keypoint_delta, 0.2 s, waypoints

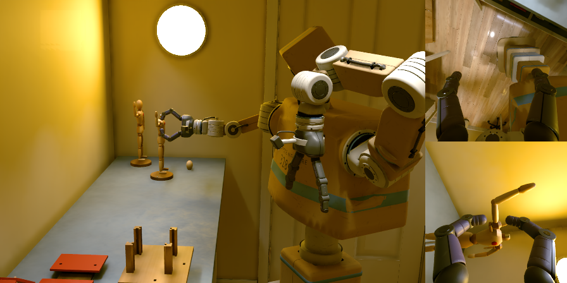R -214 410 1950, -98 -3 19, 5 -99 13, 31, tips 0 -24 130, 0 23 131. L 207 366 1004, 0 100 0, -35 0 94, 126, tips 0 75 146, 0 -74 147. Base. Camera 660, 0 24 97, 100 -1 0

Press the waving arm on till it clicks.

R510500499t500500500i500500500 B500500500
